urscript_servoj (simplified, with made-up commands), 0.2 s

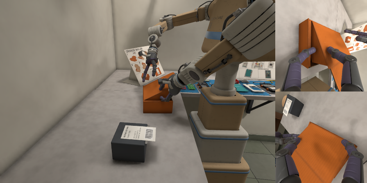R joints 78 26 -100 95 -38 -5 -140, 419 -24 153, 14 60 -79, 43 -75 -50, 112, tips 0 -65 146, 0 64 147. L joints 66 49 -119 118 5 -23 -133, 352 110 111, 41 -66 -64, 9 -66 74, 29, tips 0 24 146, 0 -22 146. Torso joints 594. Base. Camera 422 829 412, 7 -92 -38, -100 -7 -1
right: servoj([1.3700, 0.4538, -1.7399, 1.6577, -0.6651, -0.0787, -2.4448])
right: rq_move(28)
right: set_thumb([0.000, -0.065, 0.146])
right: set_index([0.000, 0.064, 0.147])
left: servoj([1.1507, 0.8623, -2.0694, 2.0561, 0.0814, -0.3974, -2.3253])
left: rq_move(196)
left: set_thumb([0.000, 0.024, 0.146])
left: set_index([0.000, -0.022, 0.146])
set_torso([0.594])
set_base([0.000, 0.000, 0.0000])

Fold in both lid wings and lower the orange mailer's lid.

right: servoj([1.3700, 0.3648, -1.7700, 1.5300, -0.6655, -0.0195, -2.5347])
right: rq_move(26)
right: set_thumb([0.000, -0.064, 0.146])
left: servoj([1.1500, 0.8621, -2.0696, 2.0557, 0.0821, -0.3967, -2.3269])
left: rq_move(187)
left: set_thumb([0.000, 0.025, 0.146])
left: set_index([0.000, -0.024, 0.146])
set_base([0.000, 0.000, 0.0004])
